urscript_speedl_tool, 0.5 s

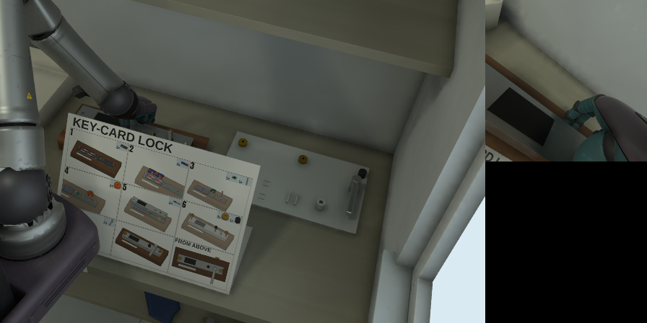R -179 1064 1078, 0 100 0, 28 0 96, 49, tips 15 15 125, 23 78 125, 6 78 126, -10 43 56, -22 42 51. Base. Camera 1938, 7 73 68, 100 -9 0

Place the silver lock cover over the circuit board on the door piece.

speedl(in_tool([-0.002, -0.001, 0.012, 0.00, 0.00, 0.00]), a=5)
rq_move(163)
set_thumb([-0.006, -0.051, 0.019])
set_index([0.002, 0.027, 0.006])
set_middle([0.002, 0.027, 0.009])
set_ring([0.000, 0.000, 0.000])
set_little([0.000, 0.000, 0.000])
set_base([0.000, 0.000, 0.000])
